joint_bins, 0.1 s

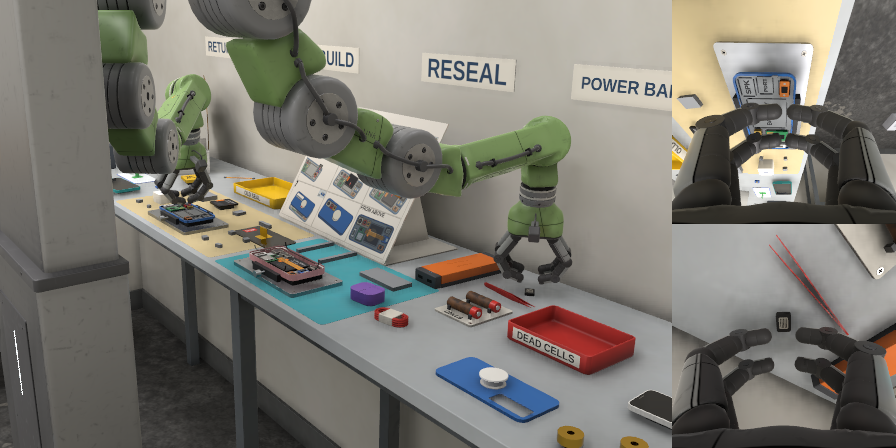R joints 1 27 25 44 151 108 15, 645 -183 21, 11 9 -99, -64 77 0, 23, tips 18 -19 131, 18 20 131, -18 19 131, -18 -19 130. L joints 51 -26 67 66 31 -117 -14, 316 544 60, 0 24 -97, -100 3 0, 4, tips 18 10 130, 18 -10 131, -18 -10 131, -18 10 131. Torso joints 739. Base. Camera -359 -974 485, 56 78 -28, 81 -59 0

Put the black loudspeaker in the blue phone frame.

128 129 125 127 130 124 130 47 128 128 128 128 128 128 128 128 128 128 128 128 128 128 128 128 128 128 128 8 128 128 128 128 128 128 128 128 128 128 128 128 128 128 128 128
